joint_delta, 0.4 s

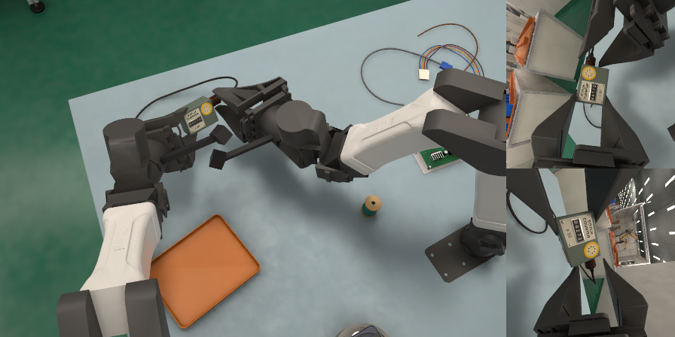R joints 41 22 132 -50 120 102, 484 1 909, 96 17 -20, 21 -6 98, 42. L joints 19 7 127 -9 76 102, 470 70 914, 67 -49 -56, -64 0 -77, 44. Camera 52 183 1691, 34 -20 -92, -49 -87 1

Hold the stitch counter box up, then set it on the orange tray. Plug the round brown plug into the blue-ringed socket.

R496466544499493500500 L477503495510482492490
